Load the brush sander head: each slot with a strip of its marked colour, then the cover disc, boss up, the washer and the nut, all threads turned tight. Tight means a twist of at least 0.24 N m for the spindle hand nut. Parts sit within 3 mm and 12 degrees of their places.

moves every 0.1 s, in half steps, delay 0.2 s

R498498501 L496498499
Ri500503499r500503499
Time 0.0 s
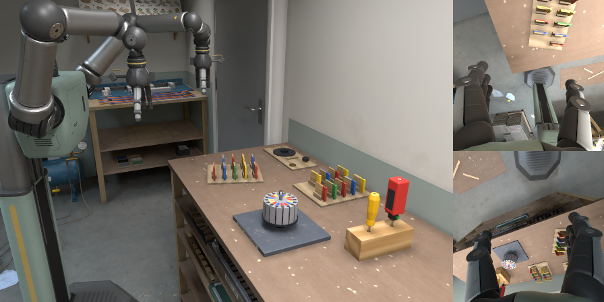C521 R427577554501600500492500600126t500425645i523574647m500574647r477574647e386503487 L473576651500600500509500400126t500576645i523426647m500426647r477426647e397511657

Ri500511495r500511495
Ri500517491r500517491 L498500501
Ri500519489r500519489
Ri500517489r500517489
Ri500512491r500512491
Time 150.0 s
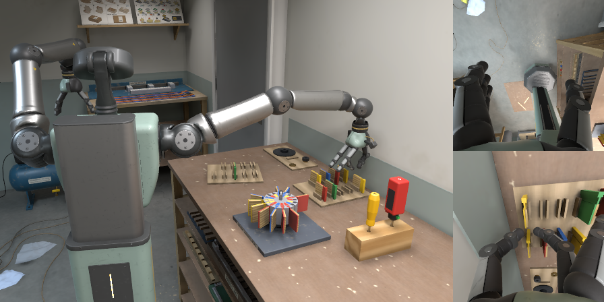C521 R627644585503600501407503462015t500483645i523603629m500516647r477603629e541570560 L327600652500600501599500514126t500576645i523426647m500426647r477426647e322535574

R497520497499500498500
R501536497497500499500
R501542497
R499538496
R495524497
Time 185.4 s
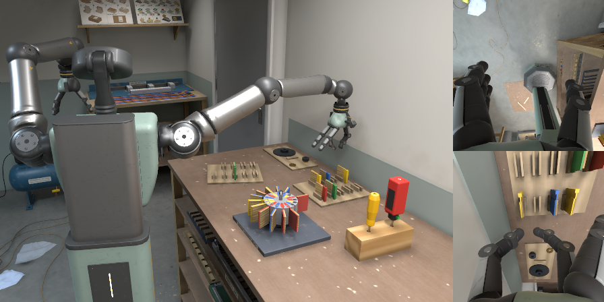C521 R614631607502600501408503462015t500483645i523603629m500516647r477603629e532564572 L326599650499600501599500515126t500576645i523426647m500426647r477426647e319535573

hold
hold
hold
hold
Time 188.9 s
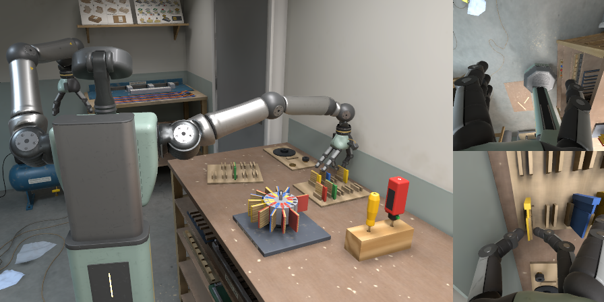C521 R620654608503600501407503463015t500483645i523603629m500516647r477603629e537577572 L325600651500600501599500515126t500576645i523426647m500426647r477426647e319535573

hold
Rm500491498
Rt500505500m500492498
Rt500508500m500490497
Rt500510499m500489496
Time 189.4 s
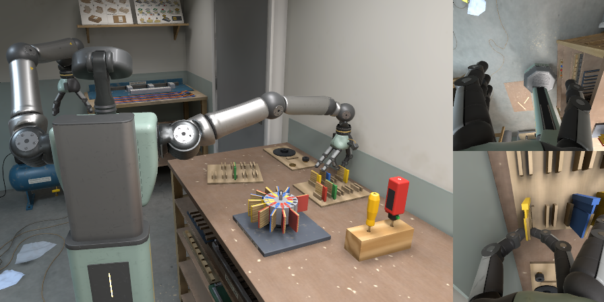C521 R619654608503600501407503463005t500487645i523604628m500510646r477604628e537577572 L325600651500600501599500515126t500576645i523426647m500426647r477426647e319535573

Rt500512498m500488495
Rt500513495m500487494
Rt500513493
hold
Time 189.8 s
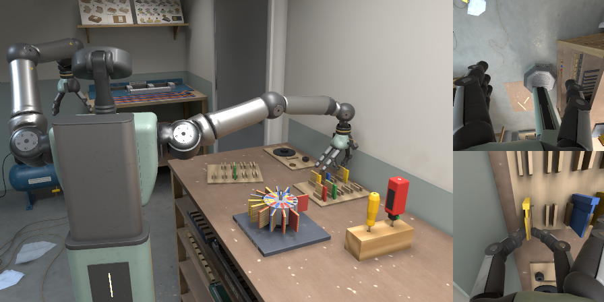C521 R619653608503600501407503463003t500490647i523604628m500510647r477604628e537577572 L325600651500600501599500515126t500576645i523426647m500426647r477426647e319535573

hold
hold
R490488495
R490474495
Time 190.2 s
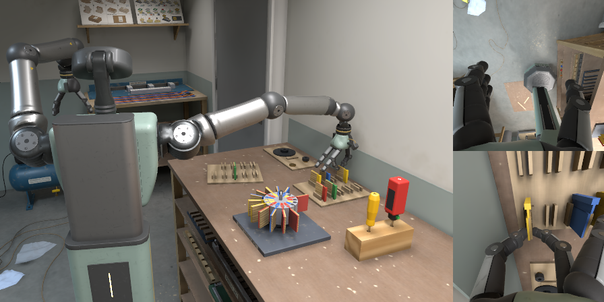C521 R619654608503600501407503463003t500491645i523604628m500512647r477604628e537577572 L325600651500600501599500515126t500576645i523426647m500426647r477426647e319535573

R489448493
R489428491
R485414494500506500500
R477416493501512502500e490504520
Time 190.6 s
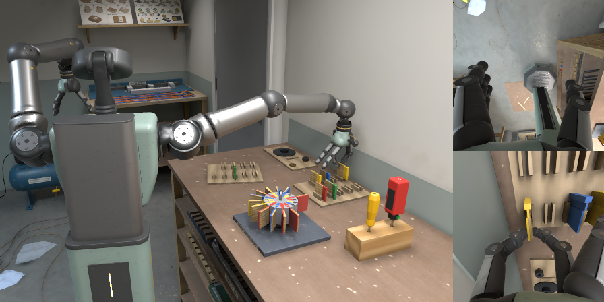C521 R619644608503600501407503463003t500492645i523604628m500512647r477604628e535574573 L325600651500600501599500515126t500576645i523426647m500426647r477426647e319535573

R454424490499522503500e482482521
R432438485499532504500
R408454482501542508500
R391470477499550511500
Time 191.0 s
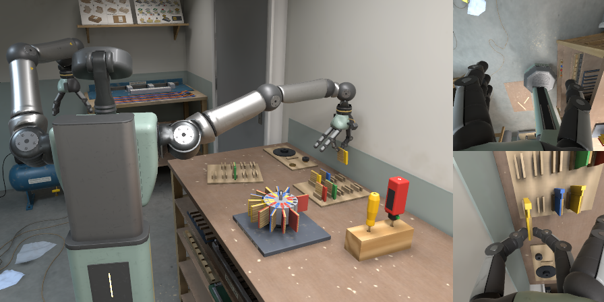C521 R612628607501600500403501478003t500492645i523604628m500512647r477604628e531564574 L325600651500600501599500515126t500576645i523426647m500426647r477426647e319535573

R398486477499548511500
R408496478499544511500
R417504479499540511500e513484437 L501502496
R417504479501538508500e510482429
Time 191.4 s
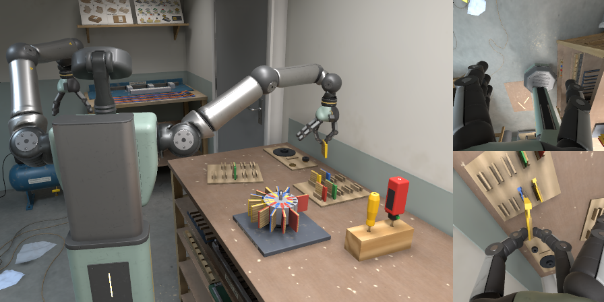C521 R592623604494600502401494512003t500492645i523604628m500512647r477604628e530551559 L324600651500600501599500515126t500576645i523426647m500426647r477426647e319535573

R413500480500536506500e504488431
R411498481503536508500e502494438
R416500484503532508500e497494448
R427502484502524506500e494492464
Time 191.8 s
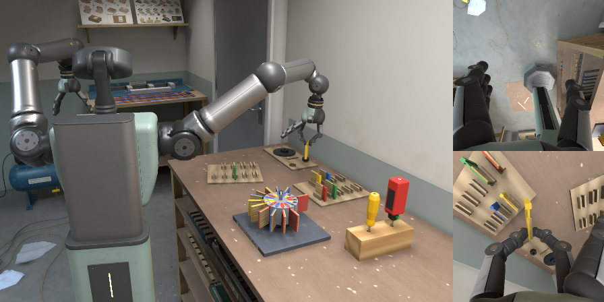C521 R575623601490599505408489538003t500492645i523604628m500512647r477604628e531547537 L325600651500600501599500515126t500576645i523426647m500426647r477426647e319535573

R447502488501516504500e495494485
R466500492e499498503
R484500497501504502500
hold
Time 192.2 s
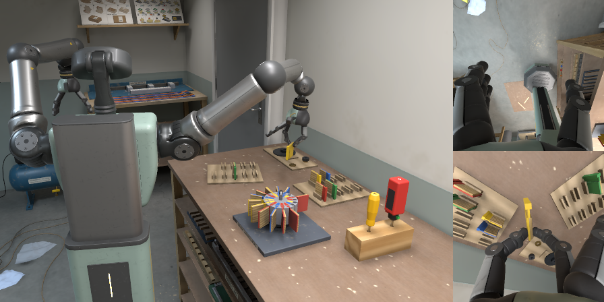C521 R564624599488599508414486549003t500492645i523604628m500512647r477604628e529545527 L325600651500600501599500515126t500576645i523426647m500426647r477426647e320535573

hold
hold
R496498495
hold
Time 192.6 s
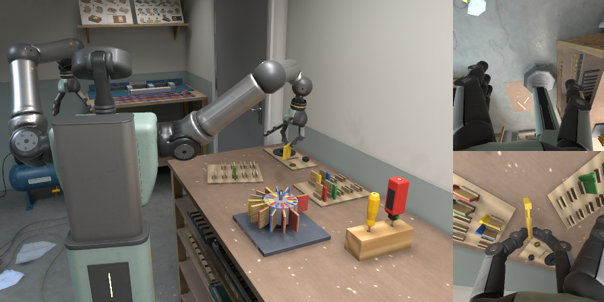C521 R563624599488599508415485550003t500492645i523604628m500512647r477604628e529545527 L325600651500600501599500515126t500576645i523426647m500426647r477426647e320535573

B496500494
B486499479
B473498461
B463497446
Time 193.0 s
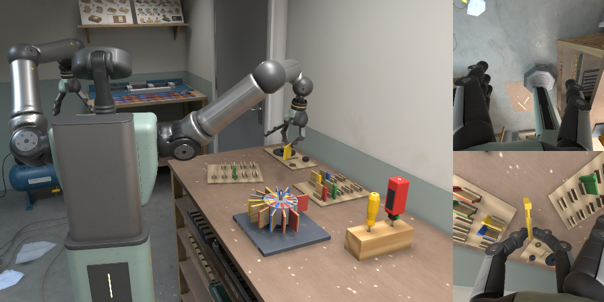C521 R567624591488599507417486554003t500492645i523604628m500512647r477604628e530545521 L331601653500600500599500511126t500576645i523426647m500426647r477426647e321535573

B458497439
B458497439
L487508492 B466497450
B476497464
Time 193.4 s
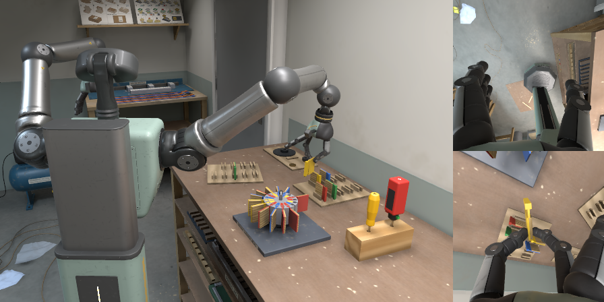C521 R581624546489599511426485566003t500492645i523604628m500512647r477604628e532545481 L358599644500600501600501495126t500576645i523426647m500426647r477426647e335534568

B489498481
L496510508
hold
L498500494
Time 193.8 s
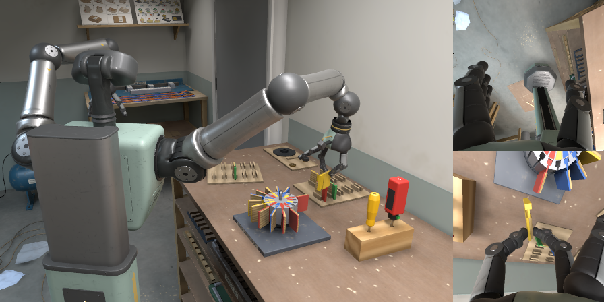C521 R584623529490599511431485571003t500492645i523604628m500512647r477604628e532545467 L368600642500600501599500488126t500576645i523426647m500426647r477426647e341535568

hold
hold
hold
hold
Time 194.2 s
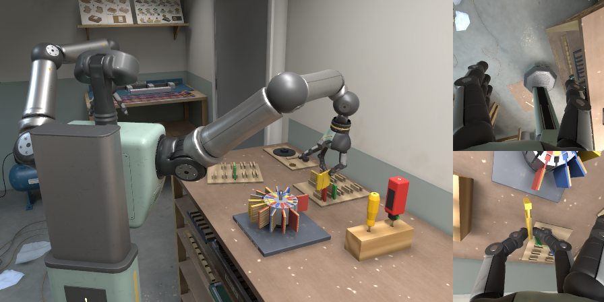C521 R584624529490599511431485571003t500492645i523604628m500512647r477604628e532545467 L368600642500600501599500488126t500576645i523426647m500426647r477426647e341534567

hold
hold
R492492496
R488482496e503488533
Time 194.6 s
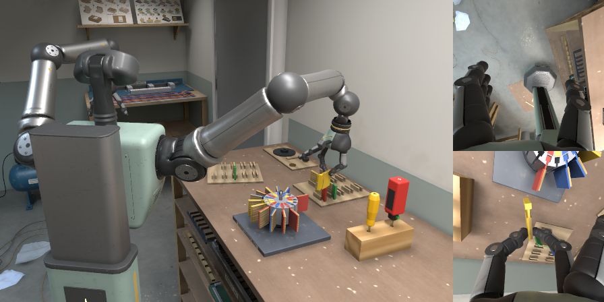C521 R584624529490599511431485571003t500492645i523604628m500512647r477604628e532545467 L368600642500600501599500488126t500576645i523426647m500426647r477426647e341534568

R470478498e492478526
R448482501e492486509
R423496505500500500500e499504490
R411510505
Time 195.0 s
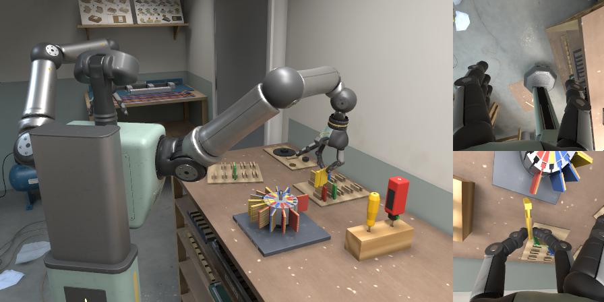C521 R576620530490599511431486571003t500492645i523604628m500512647r477604628e527541465 L368600642500600501599500488126t500576645i523426647m500426647r477426647e341534567

R417520505
R432522504
R456522502
R477518501
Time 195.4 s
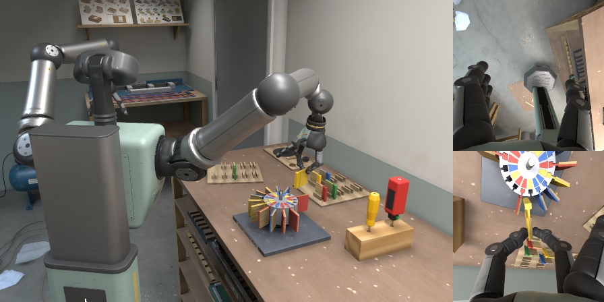C521 R562623531491599511431486571003t500492645i523604628m500512647r477604628e525545455 L368600642500600501599500488126t500576645i523426647m500426647r477426647e341534567

R489510499
hold
hold
hold
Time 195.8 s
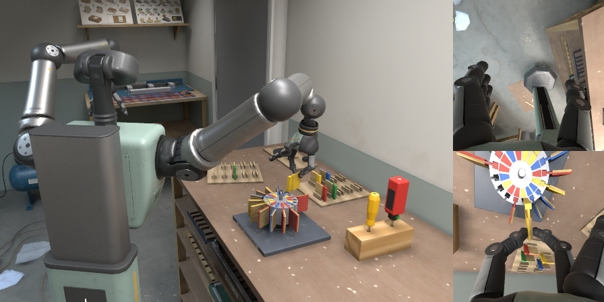C521 R559626531490599511431485571003t500492645i523604628m500512647r477604628e526546454 L368600642500600501599500488126t500576645i523426647m500426647r477426647e341535567

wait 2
R497502497
hold
R497502497
R497500497500500500500
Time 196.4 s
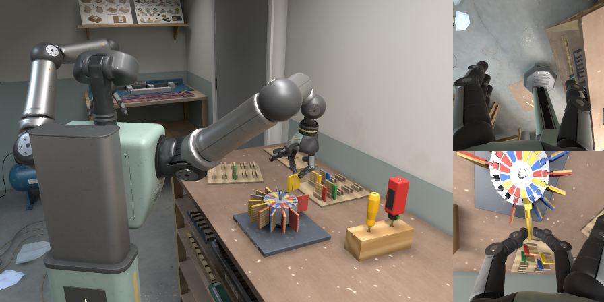C521 R559626531490599511431485571003t500492645i523604628m500512647r477604628e526547454 L368600642500600501599500488126t500576645i523426647m500426647r477426647e341534567

hold
R497498499
R498500501497498499500
R499500503495498497500
R499500504495498497500
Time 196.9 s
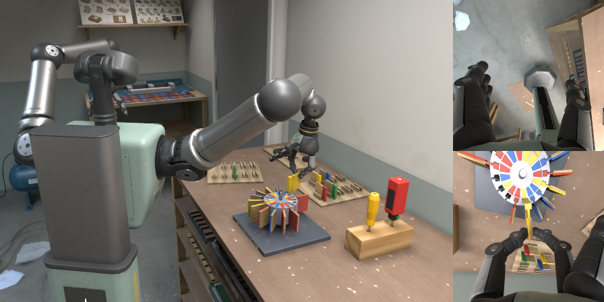C521 R559626531490599509430486571003t500492645i523604628m500512647r477604628e526546455 L368600642500600501599500488126t500576645i523426647m500426647r477426647e341534567

R499502503495498497500 L496504495
hold
hold
hold
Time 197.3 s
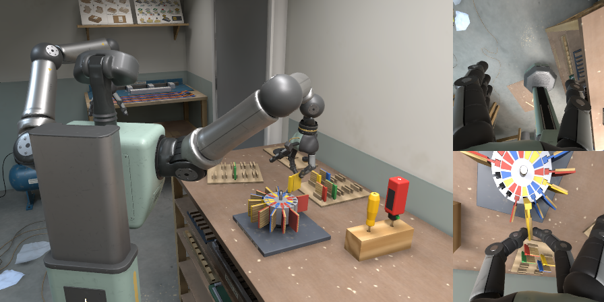C521 R560626532491599506430489570003t500492645i523604628m500512647r477604628e527545458 L368600642500600501599500488126t500576645i523426647m500426647r477426647e341534567

R495502497
R495504497501500497500
hold
R495502497
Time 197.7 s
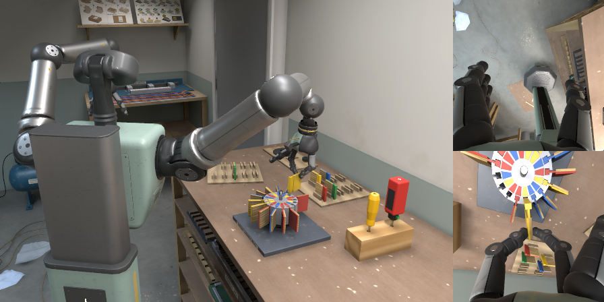C521 R560627532492599507430490570003t500492645i523604628m500512647r477604628e527545457 L368600642500600501599500488126t500576645i523426647m500426647r477426647e341534567

R495504497
R495508497
R497508497
R497510499
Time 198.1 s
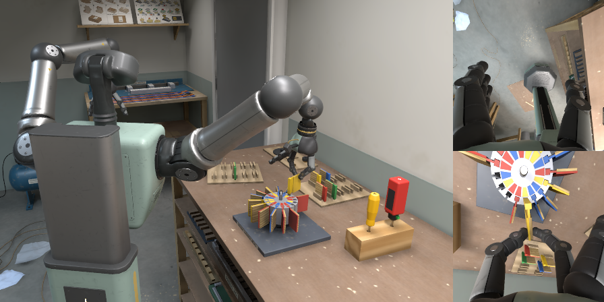C521 R559628532492599507430490570003t500492645i523604628m500512647r477604628e527546457 L368600642500600501599500488126t500576645i523426647m500426647r477426647e341534567

R497510499
R495510497
R495506497
hold
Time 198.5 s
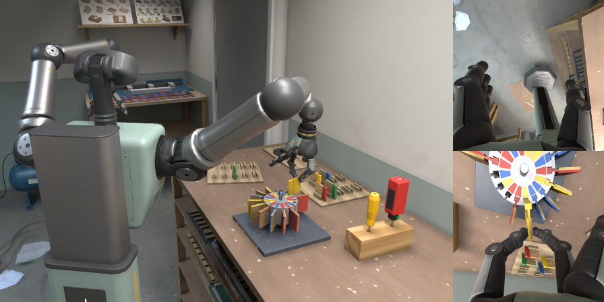C521 R559630532492599507430490570003t500492645i523604628m500512647r477604628e528547456 L368600642500600501599500488126t500576645i523426647m500426647r477426647e341534567

hold
R497508497
R497518497
R497530499
R497540499
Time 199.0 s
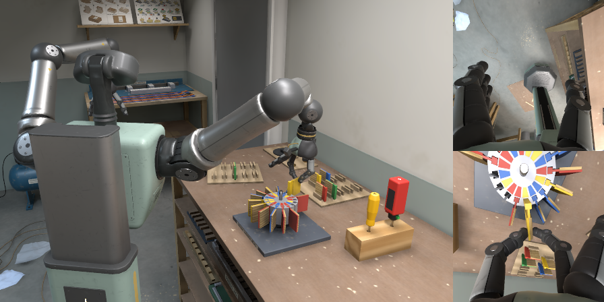C521 R559632532492599507430490570003t500492645i523604628m500512647r477604628e528548456 L368600642500600501599500488126t500576645i523426647m500426647r477426647e341534567

R497542499
R497538497
R497528497
R495518497
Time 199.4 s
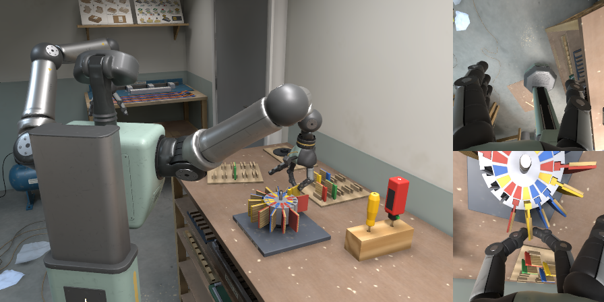C521 R560640532492599507430490570003t500492645i523604628m500512647r477604628e531551456 L368600642500600501599500488126t500576645i523426647m500426647r477426647e341534567

R497510497
hold
R497500497
hold
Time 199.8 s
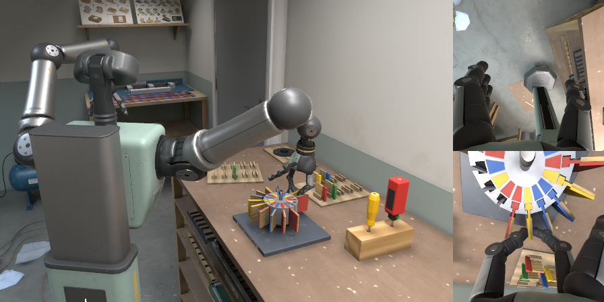C521 R560643532493599507430490570003t500492645i523604628m500512647r477604628e532552456 L368600642500600501599500488126t500576645i523426647m500426647r477426647e341534567

Rt500499500m500488495
Rm500496499
Rm500501500
R497498497
R497496497t500501499m500502500
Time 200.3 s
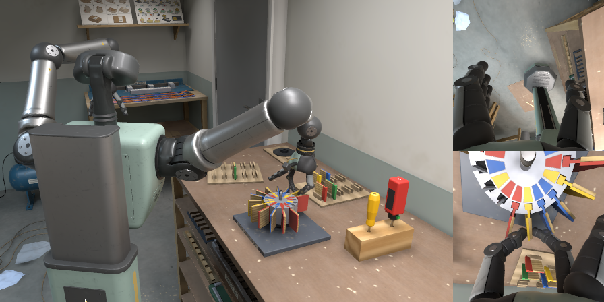C521 R559643532492599507430490570006t500490645i523604628m500513647r477604628e532552456 L368600642500600501599500488126t500576645i523426647m500426647r477426647e341534567

R497486499t500500499
R497476499502498499500t500497500m500503500
R499464496502490499500t500492500m500505500
R504454494502476499500t500493500i500499501m500503499r500499501
